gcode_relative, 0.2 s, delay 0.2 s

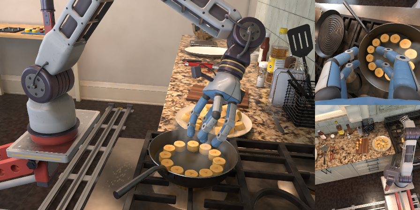R 787 -278 1074, -32 -51 -80, -39 84 -37, 39, tips 18 -27 147, 18 27 147, -18 27 147, -18 -28 147. Base. Camera 742 -868 1398, -10 91 -40, 99 12 3

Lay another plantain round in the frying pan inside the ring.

G91 G1 X7.7 Y39.7 Z0.0 A1.3 B0.5 C-8.2 S39.5
